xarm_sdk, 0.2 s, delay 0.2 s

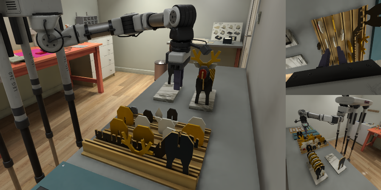R 816 -14 245, -1 0 -100, -2 -100 0, 24. Base. Camera 955 -640 493, -37 83 -41, 92 40 -2
arm.set_servo_cartesian([816.1, -13.8, 244.8, -179.7, 0.3, -1.2])
arm.set_gripper_position(185)
base.move(0.0, 0.0, 0.0)

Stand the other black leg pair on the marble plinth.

arm.set_servo_cartesian([844.6, -115.3, 244.1, -180.2, 0.1, -1.6])
arm.set_gripper_position(189)
base.move(0.2, 0.1, 0.0)
